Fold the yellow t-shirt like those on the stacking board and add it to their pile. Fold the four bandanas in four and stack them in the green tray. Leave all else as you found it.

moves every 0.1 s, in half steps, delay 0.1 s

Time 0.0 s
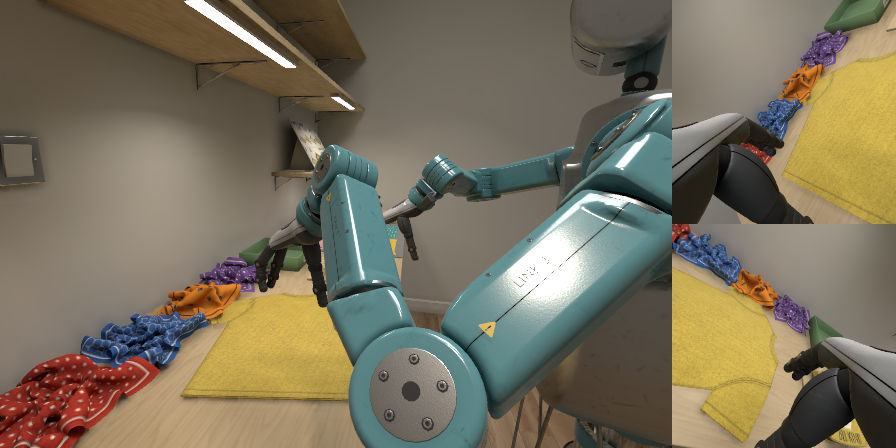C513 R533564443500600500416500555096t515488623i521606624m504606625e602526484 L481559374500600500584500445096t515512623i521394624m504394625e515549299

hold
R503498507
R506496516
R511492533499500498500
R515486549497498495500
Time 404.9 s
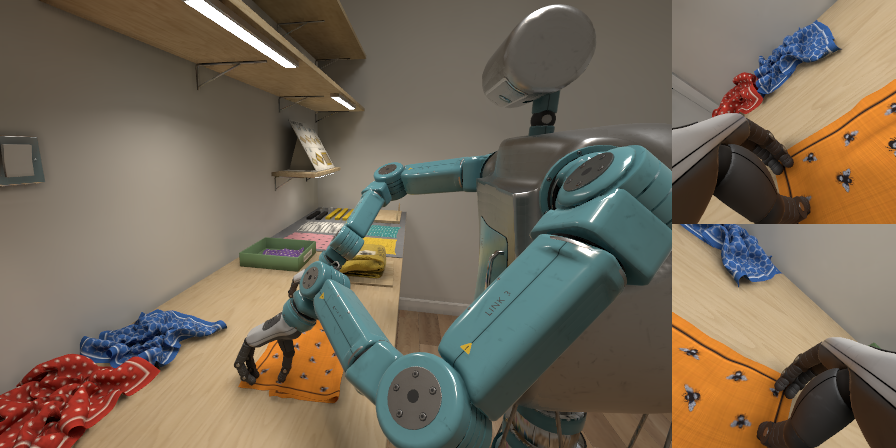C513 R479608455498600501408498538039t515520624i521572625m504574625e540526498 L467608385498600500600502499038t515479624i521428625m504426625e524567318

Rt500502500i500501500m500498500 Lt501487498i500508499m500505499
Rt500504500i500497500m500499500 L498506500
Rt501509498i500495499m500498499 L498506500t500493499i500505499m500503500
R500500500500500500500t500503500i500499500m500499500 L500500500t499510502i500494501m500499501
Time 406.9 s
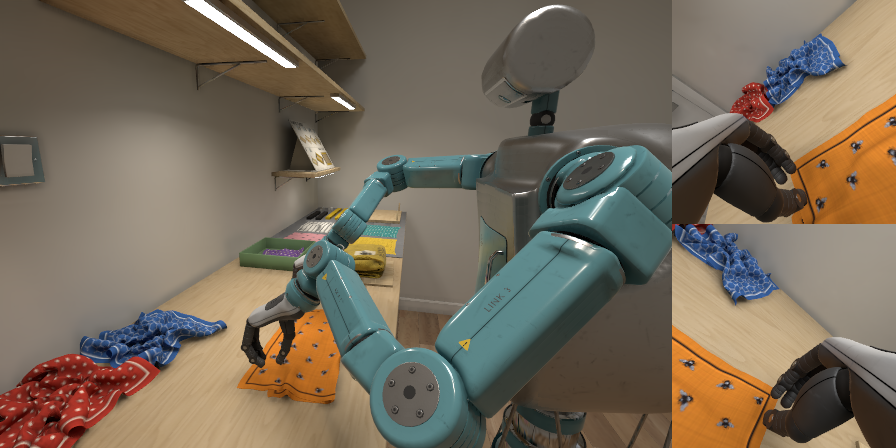C513 R480596454496600501405496531012t515533624i521560626m504560625e542518502 L468596384496600500600504496017t516471624i521438625m504440626e522565316

R511444496501504504500t500504500i500494500m500495500 L500444500501510504500t500495500i500505500m500506500
R516446494501510504500t500504500i500494500m500495500 L498444500501510504500t499495500i500505500m500506500e484474490
R519446490501510504500t500504500i500495500m500495500 L495446497501510504500t499495500i500505500
R519446490501510504500t500504500 L493446496501510504500t500495500i500505500
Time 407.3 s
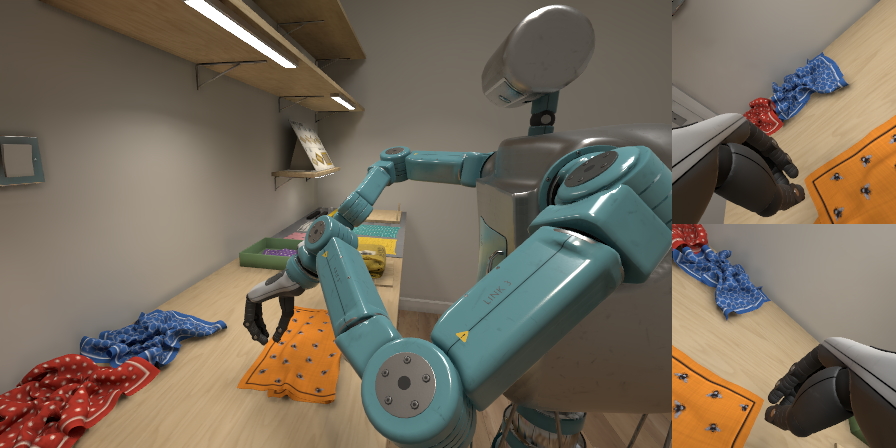C513 R482584454494600502406494533001t515538624i521554626m504554626e544512504 L468585384494600501599506491005t515465624i521444625m504447626e519561315

R521448491501510504500i500498499m500499500e500470498 L493448496501510504500t500495500i500504500
R523448491501512504500t500504499i499495498m500498499e499468496 L493448496501510504500t500495500
R523448489503512505500t501509497i499493497m500497498e499470496 L493448496501512504500t500498499i500502499m500501499
R521448489503510505500t500504499i500496499m500498500e498472491 L492446500501512504500t501494498i500506498m500502499
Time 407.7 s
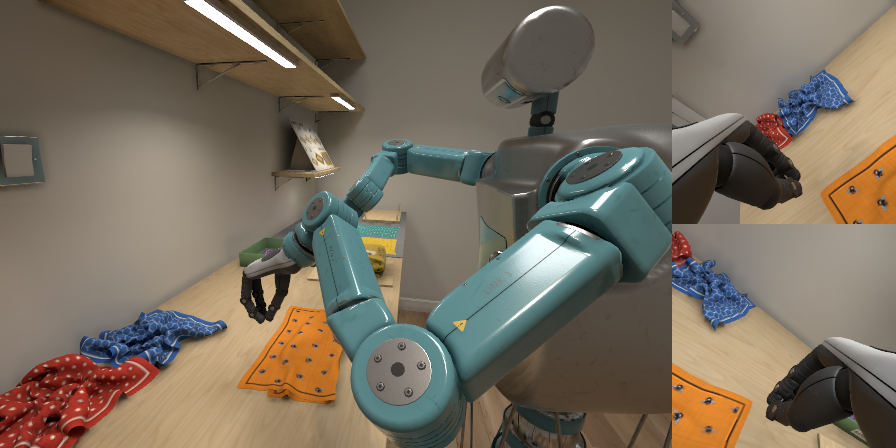C513 R486573452491600503409490540000t515540625i521551626m504551625e544506504 L467573383491600503598509484000t515460625i521448626m504449626e516556313

R521448489501510504500i500497499m500499500e498470489 L491446502503512507500t501489496i499508497m500504498
R519448490501512504500 L491448504503514507500t500496499i500503499m500501500
R516446492503514503500 L488446505503518505500i500503499
R514448493505516503500 L484446508503522505500t501497499
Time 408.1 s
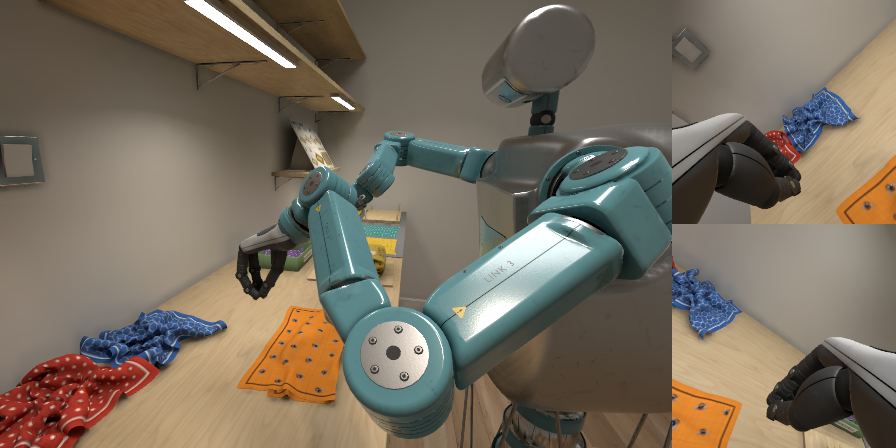C513 R490562450487599505413486547000t515541625i521551626m504550625e544500502 L465562384487599505596514475000t515459624i521449626m504451625e514551312

R512448493505516503500 L481448512503524505500
R512450493503514503500 L478452515503524505500
R512452495503514503500 L473454520503524505500
R511456496505514503500e497462477 L470456522503522505500
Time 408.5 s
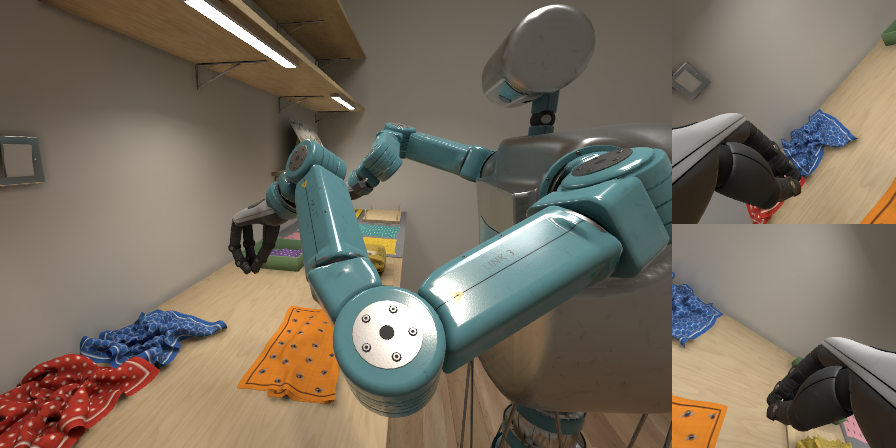C513 R493551448485598509419483556000t515541625i521551626m504550625e543495498 L461551386485598509590517459000t515459624i522449626m504450625e511546312

R510460494505514503500e501448471 L470458524503522505500
R508460494503514503500e505448472 L467460525503520503500
R507462496503512503500e508448473 L465462527503520503500
R507464497503512503500e511448472 L464464529503520505500
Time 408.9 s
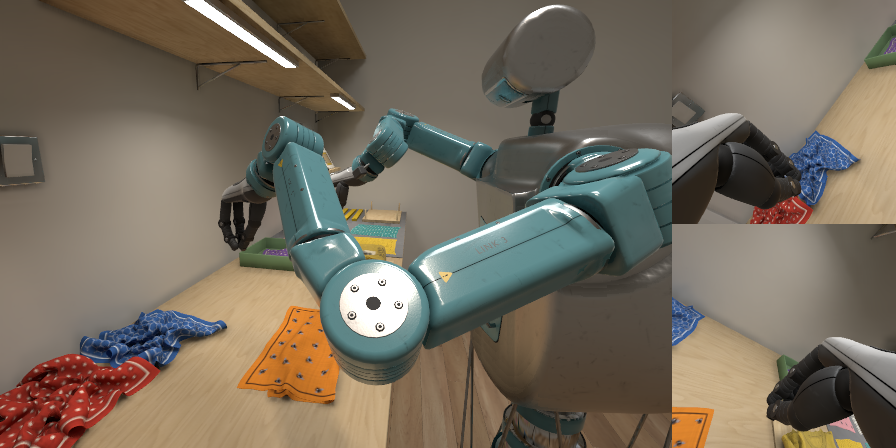C513 R495542447484598514425479563000t515541625i521551626m504550625e543486493 L454542391484598513582521446000t515459624i522449626m504450625e507540316

R507466497503512503500e513448470 L466466529503520505500
R505470495503512503500e512456474 L469470528503518505500
R505474497503510503500e512464476 L470474524501514504500
R502480499502508500500e510472482 L477480519501512502500
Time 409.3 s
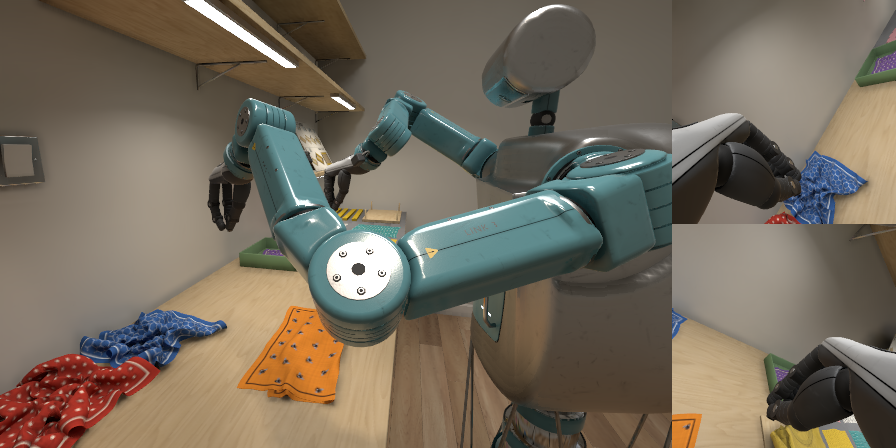C513 R497535447483597518432476569000t515541625i521551626m504550625e545475487 L447535397484597517573524436000t515459624i522449626m504450625e504535322

R502484500502504500500e510478486 L484486515501508502500
R500490500502502500500e506484491 L490490508501504502500
L495496503
hold
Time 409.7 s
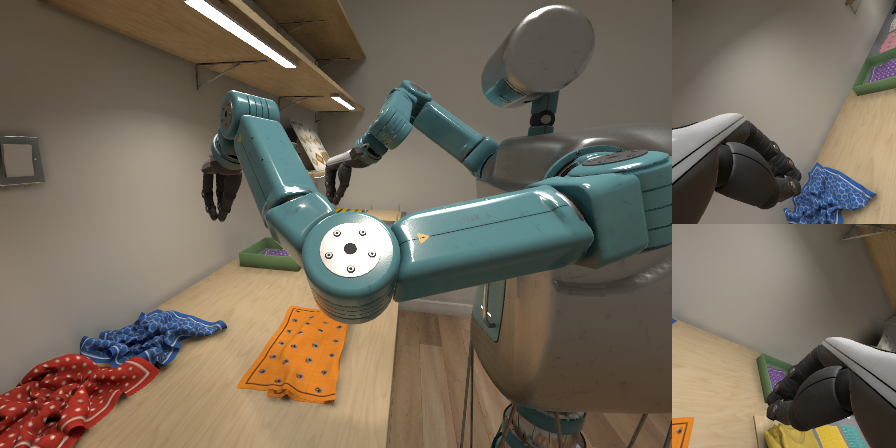C513 R497531447483597520434474571000t515541625i521551626m504550625e547470484 L443532400483597519568526431000t515459624i522449626m504450625e503532326

R500502500
Lt500497499i499503499
hold
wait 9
R495506503498498500500 L507506497500498498500i500502499
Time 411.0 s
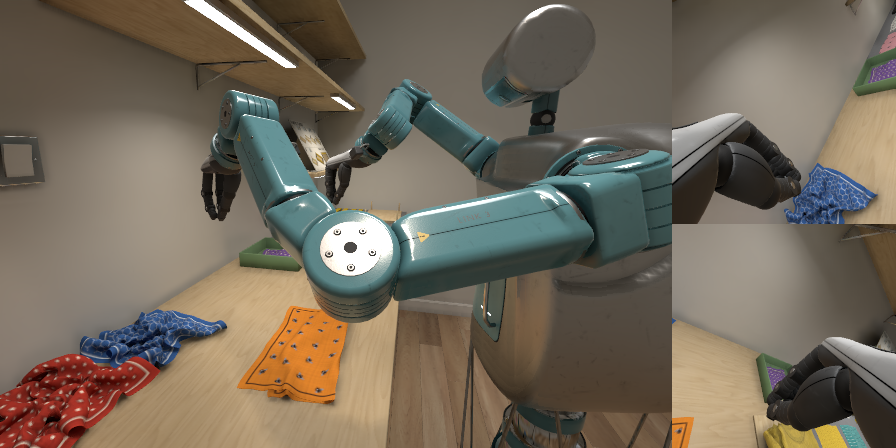C513 R497531447483597520435474571000t515541625i521551626m504550625e547470484 L443532400483597519568526431000t515459624i521449626m504450625e503532326

R488514505499496498500t500498499i500503500m500505500 L512514493499494498500t500502500i501497501m500495501
R480524508497494497500t500485501i501515502m500515501 L520524484499488496500t500515501i501483502m500485501
R473532510497490497500t500475500i501523501m500524501 L527532480497482495500t500526501i501473501m500476501
R466544513495486495500t500475500i499524500m500525500 L535542475497476493500t501524500i499477499m500475500
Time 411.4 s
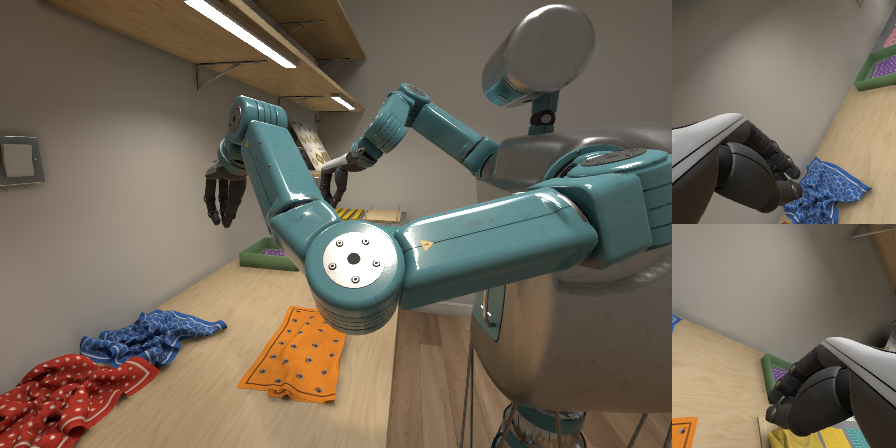C513 R495534448484597518433476570002t515538624i522555626m504555625e546472486 L446534399484597518571524434002t514462624i522445627m504445626e504534324

R462550514496484493500i499517498 L541550475496474493500i499484498m500484499
R461556515496484493500m500509499 L541556473496472491500m500491499
R462558514495484495500e491534519 L539558472496472491500
R466562514493484494500e493534519 L537560474496470491500
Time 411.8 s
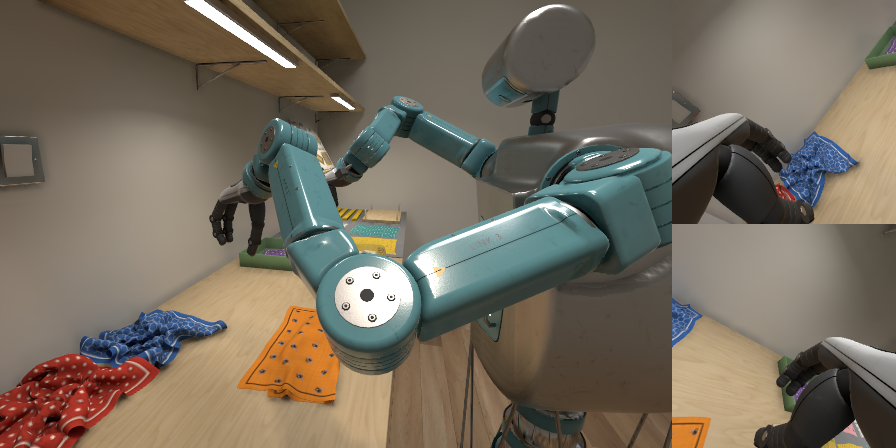C513 R487546451487598513424482562051t515514624i521579625m504579625e544479490 L455546392486598512585518450050t515486624i521420626m504421625e507541318

R466562513494482492500e492536517 L534562477494470490500t500501500
R471564511494482492500e491542519 L529562480494470490500
R472566512493482494500e493542519 L527566482494470490500
R477568511493482494500e494542517 L522568485496470491500
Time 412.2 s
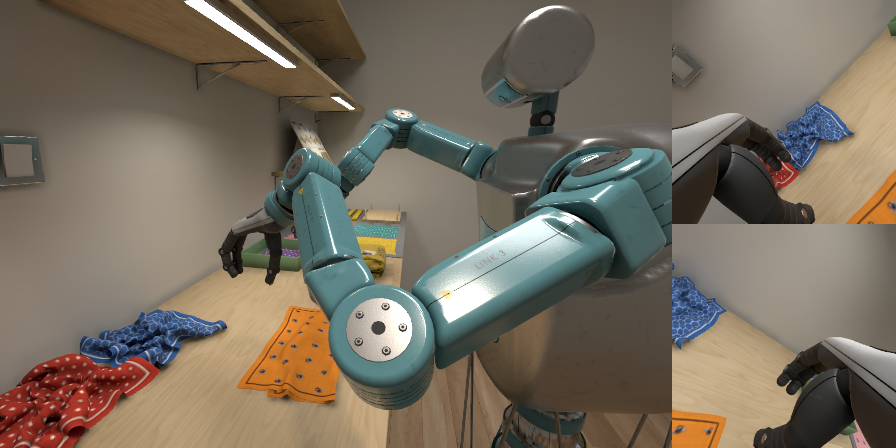C513 R480559453492599507416489552052t515513624i521580625m504580625e543487494 L462559388490599507595511470052t515487624i521420626m504420625e510548316

R482568508494482492500e493538513 L517568488496470491500
R486568505494482492500e495538511 L512568493496470493500
R491570504493484494500e494540509 L510570494494472492500
R495572503495488497500 L505572497496480493500
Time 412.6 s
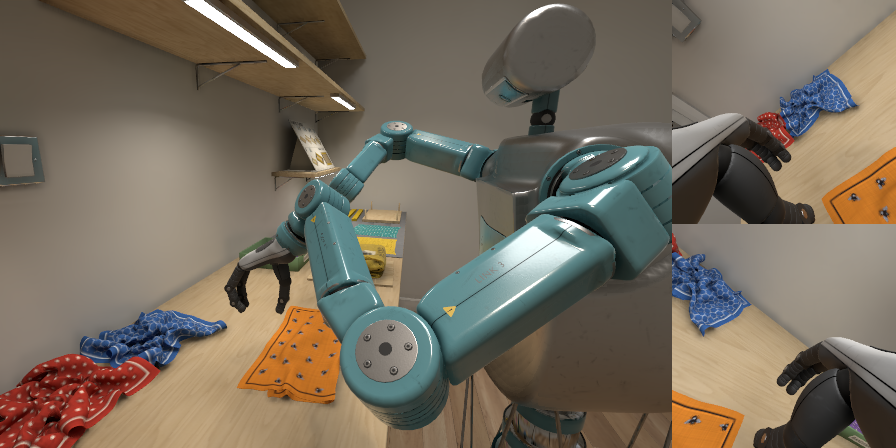C513 R476573454497600502409496541052t515513624i521580625m504580625e541495497 L465573385495600502599505491052t515487624i521420626m504420625e514554317

R500574502499494498500 L500574500499490496500
R500574500 L498574500500496500500e518524494
R500572498 L500574498e518522492
R500566500 L500566498e518520494
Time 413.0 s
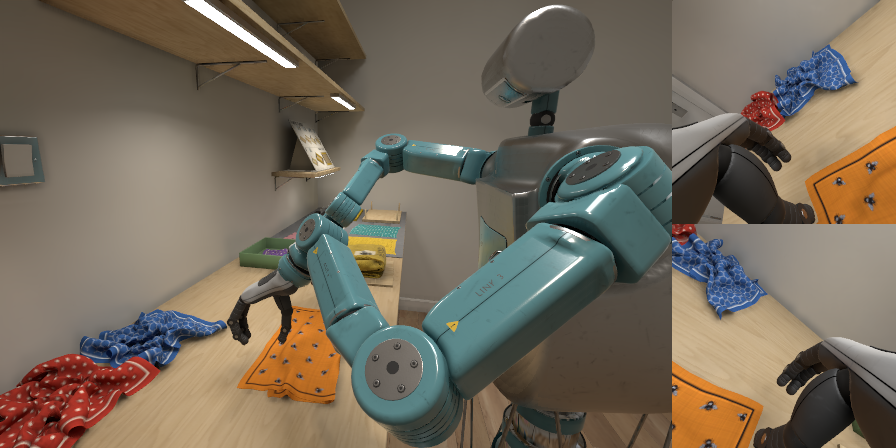C513 R476589454498600501407498538052t515513624i521580625m504580625e539504497 L466589385498600500600502498052t515487624i521420626m504420625e517560318

R500556500 L500554500
R500542500 L502540500
R500526500 L502528500
R500512500 L500514500
